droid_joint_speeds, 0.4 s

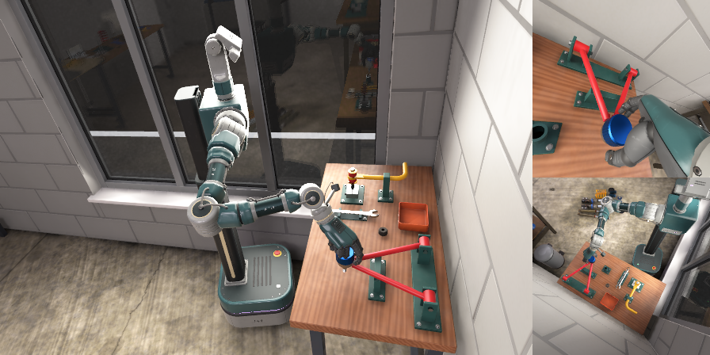R joints -40 69 41 111 46 -72 52, 404 -531 110, -2 0 -100, 75 -66 -1, 72, tips 15 4 124, 24 90 125, 6 91 125, -10 41 65, -22 40 59. Torso joints 681. Base. Camera 287 -1335 1010, -8 81 -58, 99 0 -14

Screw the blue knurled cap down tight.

[-0.04, -0.03, 0.20, -0.48, 1.36, 0.36, -2.42, 0.25, 0.000, 0.000, 0.000, 0.000, 0.000, 0.000, 0.000, 0.000, 0.000, 0.000, -0.002, 0.003, 0.002, -0.003, 0.002, 0.000, 0.000, 0.000, 0.000]
